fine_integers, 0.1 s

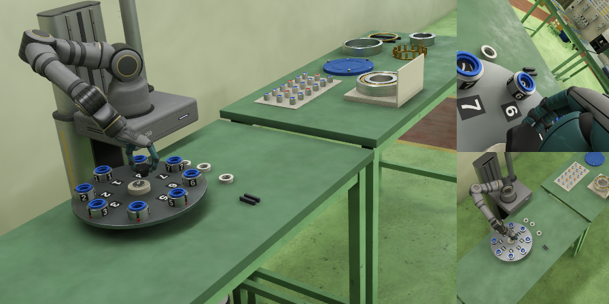R 367 -240 112, 0 0 -100, 90 44 1, 33, tips 13 14 105, 20 59 106, 6 60 105. Base. Camera 1504 -1184 783, -61 68 -41, 77 63 -9
36706,-23995,11188,16609,26642,84,3333,1270,1378,10458,2016,5926,10579,552,6016,10476,0,0,0

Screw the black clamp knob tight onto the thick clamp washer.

35724,-25921,10879,16684,26607,54,1867,1440,3682,9949,1840,4649,10266,527,5045,10177,2,-9,-1
